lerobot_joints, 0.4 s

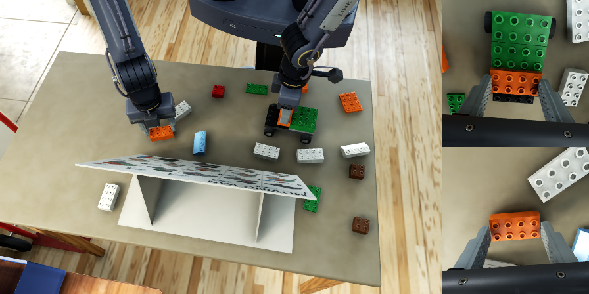R joints 12 57 15 94 -54 42 13, 499 -179 36, 0 0 -100, -48 88 0, 62. L joints -13 44 -3 122 -47 24 -30, 365 129 77, 0 0 -100, 100 9 0, 57. Torso joints 528. Base. Camera 853 164 773, -42 -20 -88, -34 94 -5
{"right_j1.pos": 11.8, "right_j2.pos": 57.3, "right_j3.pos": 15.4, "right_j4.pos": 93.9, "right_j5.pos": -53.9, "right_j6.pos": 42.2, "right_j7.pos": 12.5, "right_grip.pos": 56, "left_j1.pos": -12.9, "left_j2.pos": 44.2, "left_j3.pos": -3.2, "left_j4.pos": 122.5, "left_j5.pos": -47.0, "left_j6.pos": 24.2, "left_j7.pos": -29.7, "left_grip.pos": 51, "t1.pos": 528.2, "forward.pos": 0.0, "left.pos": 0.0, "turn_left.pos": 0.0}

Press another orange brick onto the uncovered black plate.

{"right_j1.pos": 11.7, "right_j2.pos": 58.1, "right_j3.pos": 15.0, "right_j4.pos": 93.6, "right_j5.pos": -54.2, "right_j6.pos": 41.6, "right_j7.pos": 12.8, "right_grip.pos": 56, "left_j1.pos": -12.8, "left_j2.pos": 45.6, "left_j3.pos": -3.9, "left_j4.pos": 121.9, "left_j5.pos": -47.7, "left_j6.pos": 23.1, "left_j7.pos": -29.4, "left_grip.pos": 41, "t1.pos": 528.1, "forward.pos": 0.0, "left.pos": 0.0, "turn_left.pos": 0.0}
